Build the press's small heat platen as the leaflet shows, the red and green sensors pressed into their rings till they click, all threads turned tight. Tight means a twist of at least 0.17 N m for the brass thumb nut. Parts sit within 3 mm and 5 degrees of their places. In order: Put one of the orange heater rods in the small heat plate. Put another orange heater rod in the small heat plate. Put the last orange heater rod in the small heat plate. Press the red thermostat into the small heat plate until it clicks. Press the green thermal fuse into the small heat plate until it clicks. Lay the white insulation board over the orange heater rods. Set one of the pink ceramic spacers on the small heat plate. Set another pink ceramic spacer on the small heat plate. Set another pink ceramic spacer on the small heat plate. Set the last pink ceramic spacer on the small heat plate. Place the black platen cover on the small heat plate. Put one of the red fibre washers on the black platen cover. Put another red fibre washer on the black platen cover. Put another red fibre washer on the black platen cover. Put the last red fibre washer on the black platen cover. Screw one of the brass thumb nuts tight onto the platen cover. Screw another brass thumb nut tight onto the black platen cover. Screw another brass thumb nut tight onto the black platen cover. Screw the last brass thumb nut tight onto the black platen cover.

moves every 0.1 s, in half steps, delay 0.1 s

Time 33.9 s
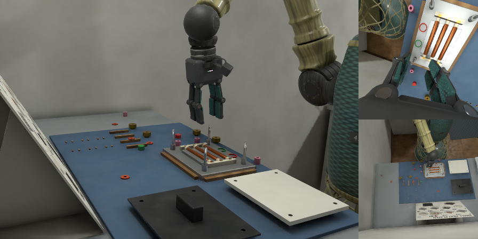C514 R520552493511599512414516452046e570420561

R473486551502502497500e559480441
R471480550498502499500e562484441
R472472549497502501500e563488442
R471466546496502502500e563490442
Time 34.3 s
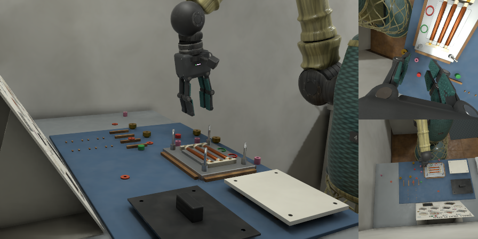C514 R515549503514598512414518453046e582416550

R472462541494502506500e560492444
R471458539493502508500e558496448
R475456536492500509500e556498451
R477458533494500510500e551500455
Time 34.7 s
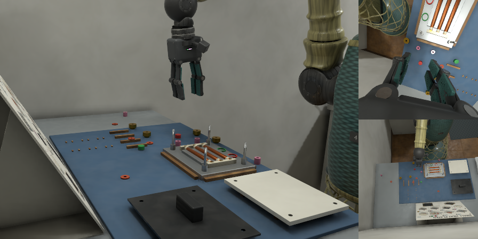C514 R508541512511599507412513454046e595414539

R480458528494500510500e545502461
R482462524495500509500e537502468
R486468520497500510500e531502474
R490476513498500508500e524502479
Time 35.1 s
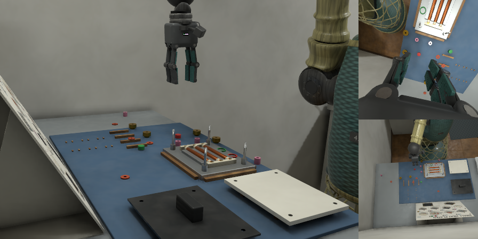C514 R503531520503600501412503453046e605414531

R495484509e515502486
R498492503499498502500e506502494
Re502500497
R500500500
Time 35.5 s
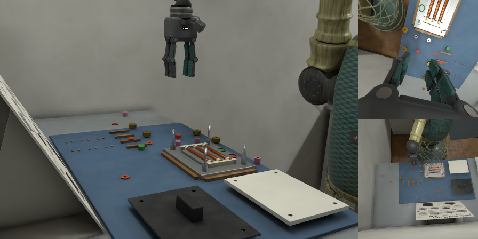C514 R502528521500600500412500453046e608415528

hold
hold
hold
R501530498
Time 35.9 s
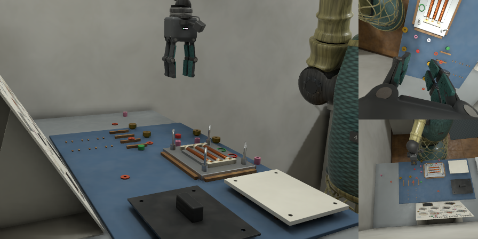C514 R502528521500600500412500452046e608415528

R501564498
R500590500e453512489
R502596501e446514485
R503580499
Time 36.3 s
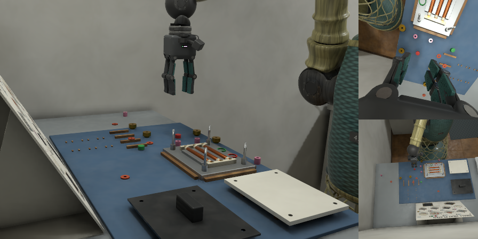C514 R502543521500600500412500452046e602416527

R500554500
R502526501
hold
hold
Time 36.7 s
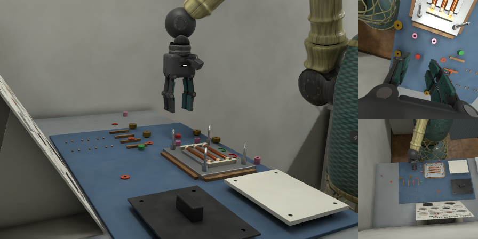C514 R502553521500600500412500452046e593418525

R500500500
hold
R500500500
hold
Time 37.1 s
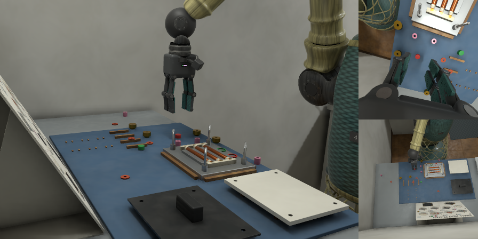C514 R502553521500600500412500452046e593418526

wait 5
R502522501500500500486
R501546503
R499560502e459516491
R501560503
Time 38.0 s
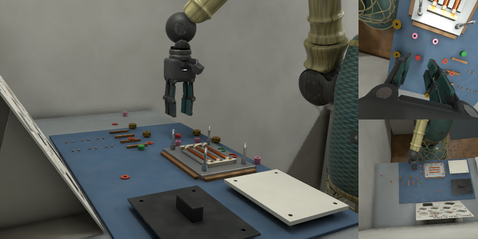C514 R502556521500600500412500452040e590419526

R502550501
R502540501
R500532500
R501522498
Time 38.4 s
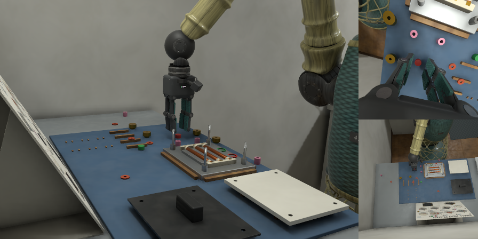C514 R502568522500600500412500452032e582422525

R503512499
R502502501
hold
hold
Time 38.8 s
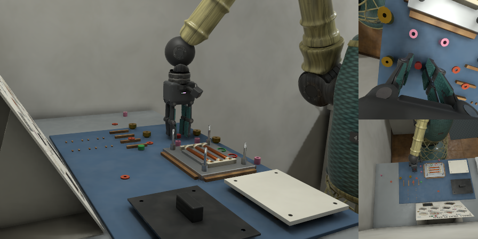C514 R502573522500600500412500452032e579423525

hold
R500500500500500500468
hold
hold
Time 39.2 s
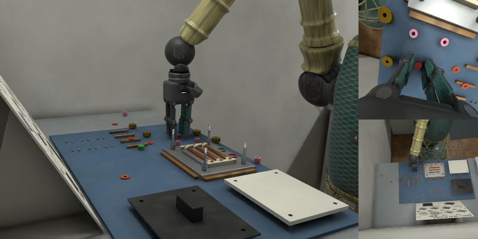C514 R502573522500600500412500452018e579423525

hold
hold
hold
R500468500e529492494
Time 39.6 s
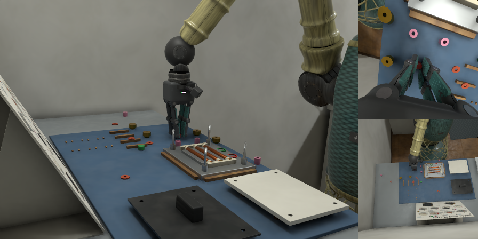C514 R502573522500600500412500452013e579423525

R500432500e555482497
R503404499e570476503
R501396498
R498394499
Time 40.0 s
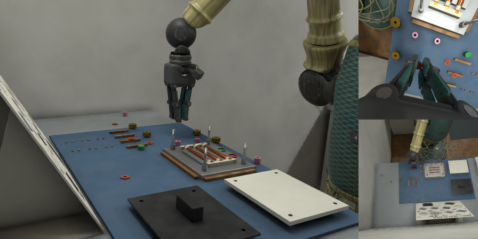C514 R502557522500600500412500452013e589419525

R500396500e567484508
R500414500
R501444498
R498474499
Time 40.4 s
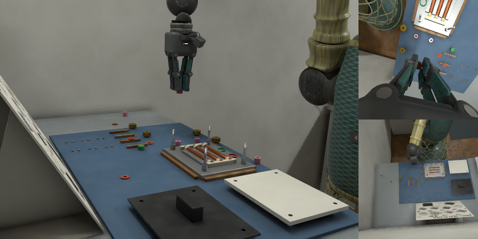C514 R502538522500600500412500452013e603416527

hold
hold
hold
hold
R498500499 B499500500
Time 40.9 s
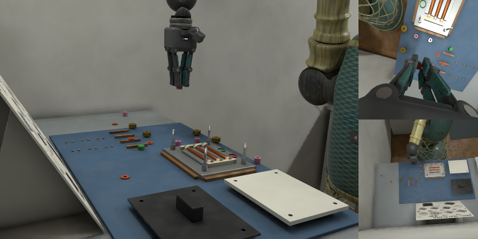C514 R502535522500600500412500452013e605415528

R496500495 B498500500
R494498494 B496500500
R492498493 B494500500
R491500492 B493500500
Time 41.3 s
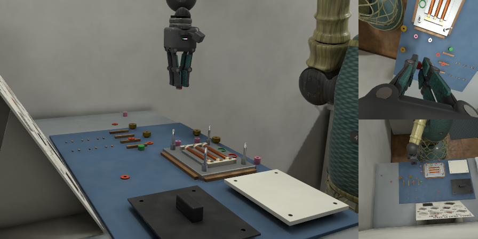C514 R502535521500600500412500452013e605415528

R487500490 B492500500
R484500488 B490500500
R482498487e488508484 B489500500
R481498485e487508483 B488500500
